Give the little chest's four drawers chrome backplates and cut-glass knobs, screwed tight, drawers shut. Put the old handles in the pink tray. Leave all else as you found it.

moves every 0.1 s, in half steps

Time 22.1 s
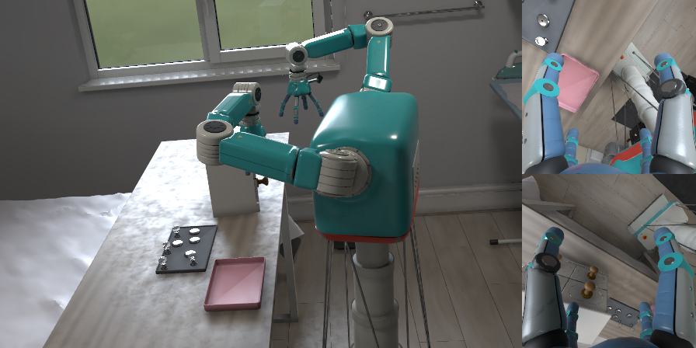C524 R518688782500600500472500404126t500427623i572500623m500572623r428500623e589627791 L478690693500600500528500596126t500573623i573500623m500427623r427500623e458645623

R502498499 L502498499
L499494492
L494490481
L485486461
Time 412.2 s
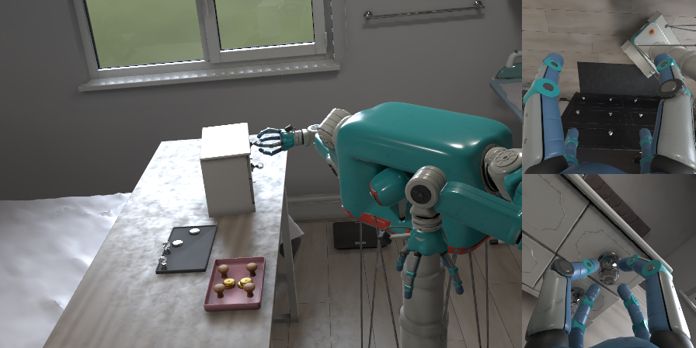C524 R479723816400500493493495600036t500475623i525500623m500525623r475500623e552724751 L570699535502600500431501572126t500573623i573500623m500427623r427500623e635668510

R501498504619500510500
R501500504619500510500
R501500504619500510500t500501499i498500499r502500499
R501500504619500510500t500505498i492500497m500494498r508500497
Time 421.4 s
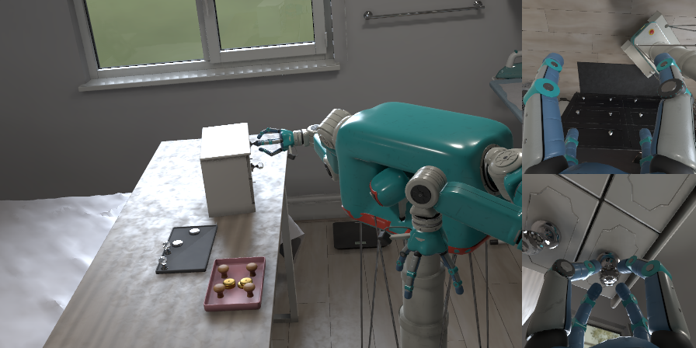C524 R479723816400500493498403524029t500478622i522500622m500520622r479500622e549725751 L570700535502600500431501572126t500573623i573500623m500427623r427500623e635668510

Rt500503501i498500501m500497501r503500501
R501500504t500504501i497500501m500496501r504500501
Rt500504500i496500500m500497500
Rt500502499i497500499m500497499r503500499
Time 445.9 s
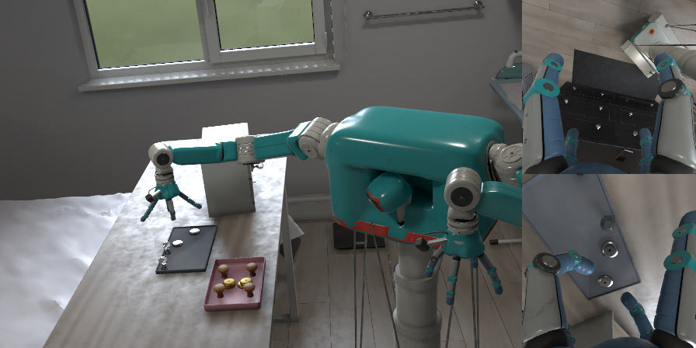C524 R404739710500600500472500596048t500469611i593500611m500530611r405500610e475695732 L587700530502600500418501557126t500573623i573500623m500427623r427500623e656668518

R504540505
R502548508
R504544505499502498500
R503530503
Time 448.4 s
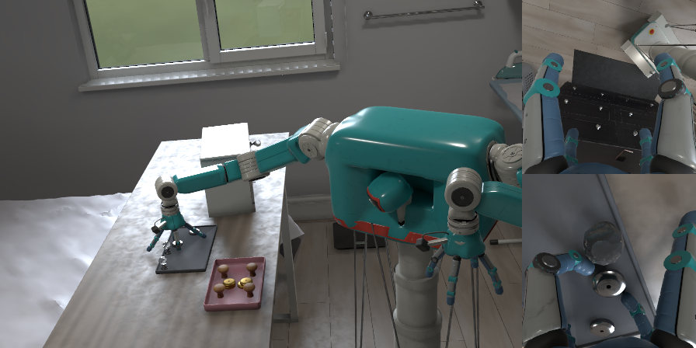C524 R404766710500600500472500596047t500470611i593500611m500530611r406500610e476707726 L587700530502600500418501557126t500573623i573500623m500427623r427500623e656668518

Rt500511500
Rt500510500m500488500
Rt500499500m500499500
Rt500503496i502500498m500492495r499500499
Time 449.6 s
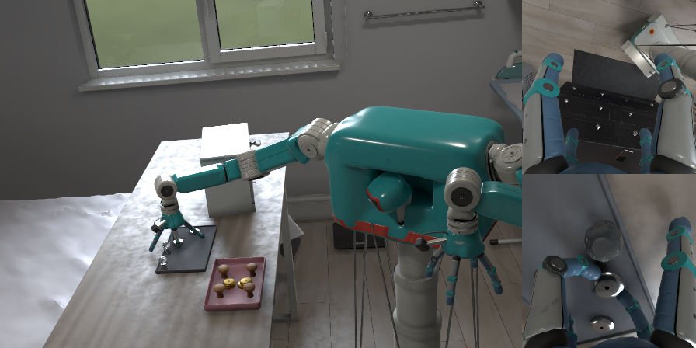C524 R404766711501600500472500596031t500478611i586500617m500522610r412500615e476706727 L587700530502600500418501557126t500573623i573500623m500427623r427500623e656668518

R504460501i498500501
R504448501
R503444503i497500501
R503452501
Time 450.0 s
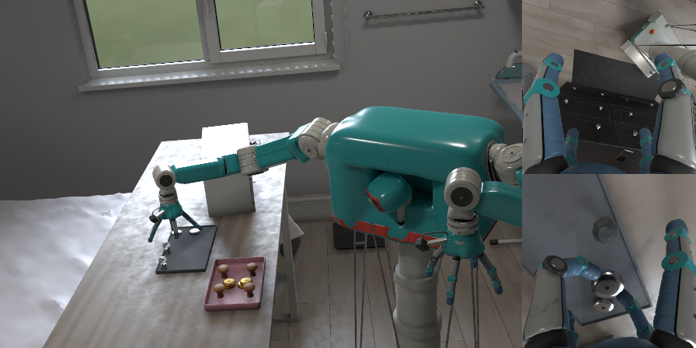C524 R404755711500600500472500596031t500478611i583500618m500522610r415500617e476702729 L587700530502600500418501557126t500573623i573500623m500427623r427500623e656668518

R504466501
R505482503i495500502
hold
hold
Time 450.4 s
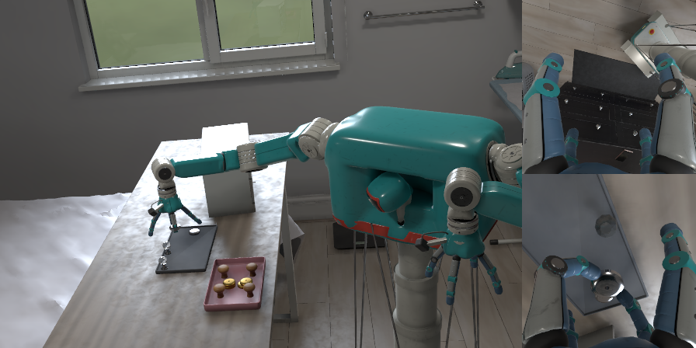C524 R404751711500600500472500596031t500478611i577500621m500522610r415500617e476701730 L587700530502600500418501557126t500573623i573500623m500427623r427500623e656668518

hold
R502506499
R502516499
R504532501
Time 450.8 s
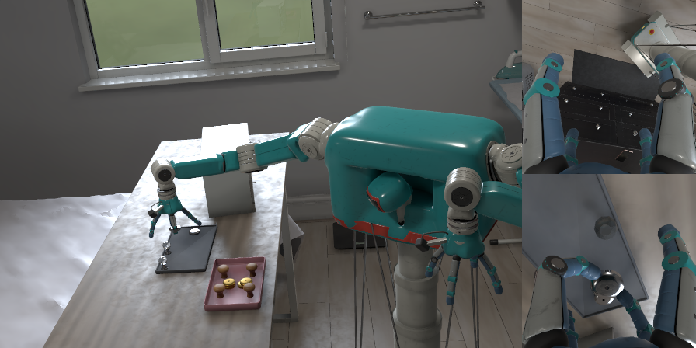C524 R404753710500600500472500596031t500478611i576500621m500522610r415500617e476701729 L587700530502600500418501557126t500573623i573500623m500427623r427500623e656668518

R505544503
R504544501
R503536501
R503526501
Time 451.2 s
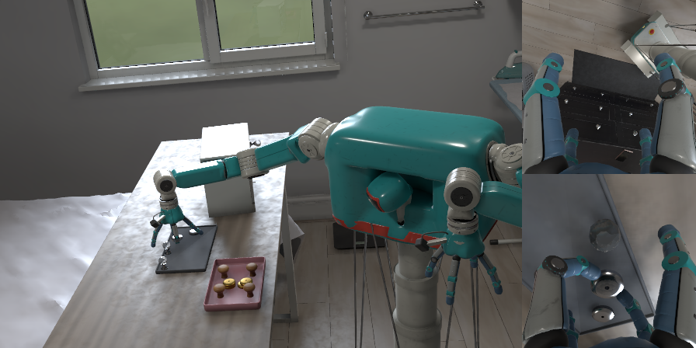C524 R404762710500600500472500596031t500478611i576500621m500522610r415500617e476705727 L587700530502600500418501557126t500573623i573500623m500427623r427500623e656668518

R504518501
R504510501
R503506501t500509495m500485492
Rt500503498m500494497
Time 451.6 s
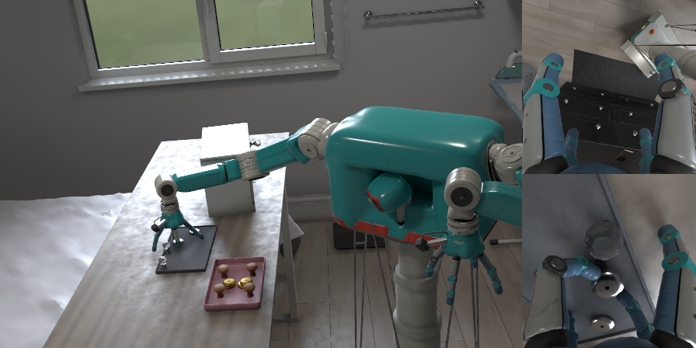C524 R404765711500600500472500596031t500478611i576500621m500522611r415500617e476706726 L587700530502600500418501557126t500573623i573500623m500427623r427500623e656668518

Rt500499500m500501500
Rt500498500m500502500
Rt500496500m500504500
Rt500495500m500505500
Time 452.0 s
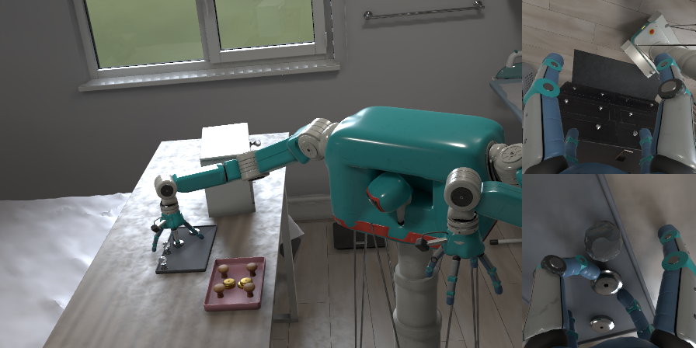C524 R404765710500600500472500596034t500476611i576500621m500524611r414500617e476706726 L587700530502600500418501557126t500573623i573500623m500427623r427500623e656668518

Rt500494500i509500495m500506500r498500499
Ri514500492m500505500r492500494
hold
Ri513500492r490500492
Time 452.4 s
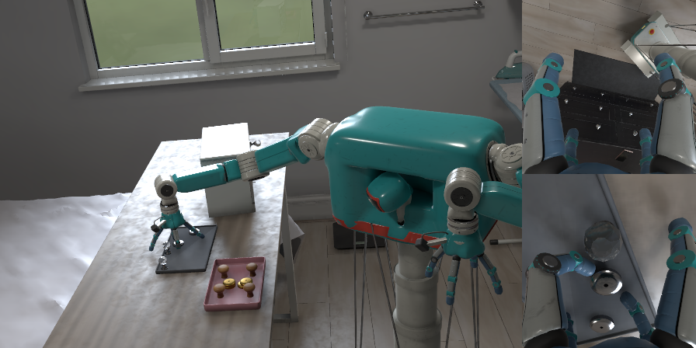C524 R404765710500600500472500596046t500470611i587500615m500529611r410500614e476706726 L587700530502600500418501557126t500573623i573500623m500427623r427500623e656668518

Ri509500494
R504492501
R504484501
R504470501i501500499e484484495
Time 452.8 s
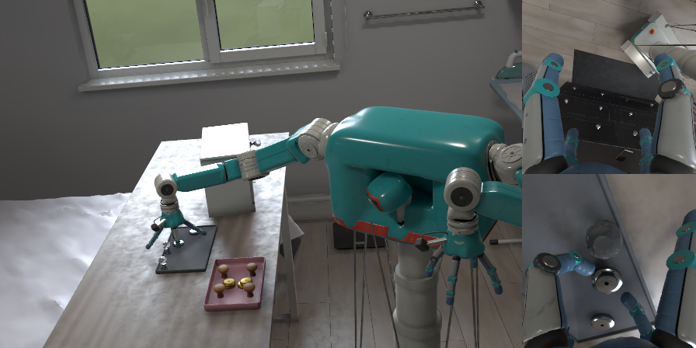C524 R404764710500600500472500596047t500470611i595500610m500530611r404500609e476706727 L587700530502600500418501557126t500573623i573500623m500427623r427500623e656668518

R503462501i502500498
R503460503
R503460501
R504468501
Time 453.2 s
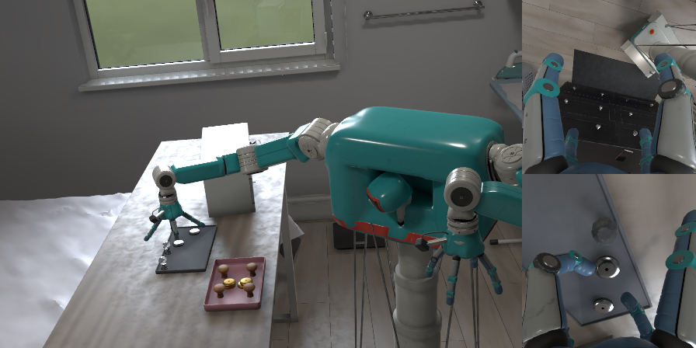C524 R404756710500600500472500596047t500470611i595500610m500530611r404500608e476702729 L587700530502600500418501557126t500573623i573500623m500427623r427500623e656669518

R505478503
R505480503
R503480501
R503480501
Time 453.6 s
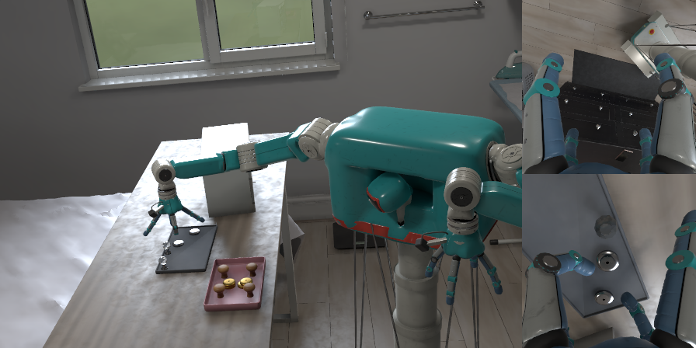C524 R404752711500600500472500596047t500470611i595500610m500530611r404500608e476700730 L587700530502600500418501557126t500573623i573500623m500427623r427500623e656669518

R503482501
R504488501
R504494501
hold
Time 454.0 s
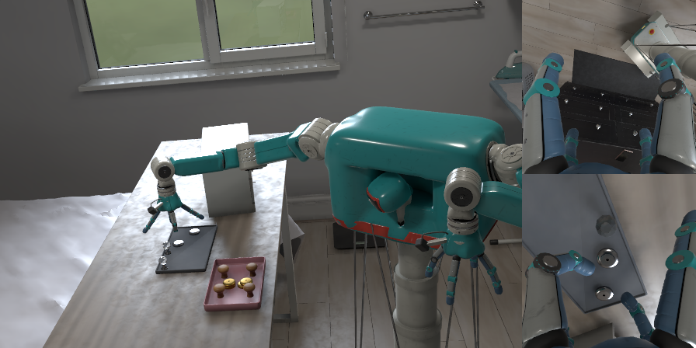C524 R404749710500600500472500596047t500470611i595500610m500530611r404500608e476699730 L587700530502600500418501557126t500573623i573500623m500427623r427500623e656669518

hold
R504508501
R507518502
R507532502
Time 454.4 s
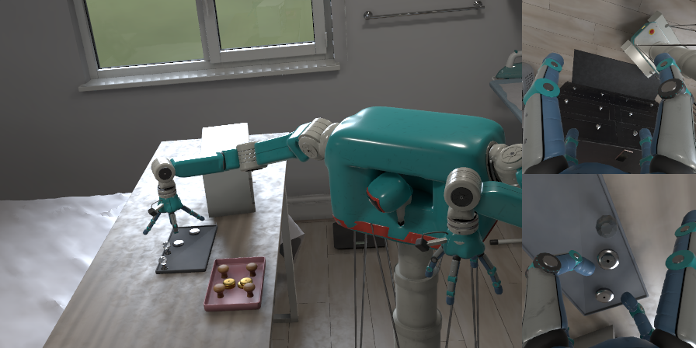C524 R404751710500600500472500596047t500470611i595500610m500530611r404500608e476700730 L587700530502600500418501557126t500573623i573500623m500427623r427500623e656669518

R507544502
R504548501
R504544501
R505534503
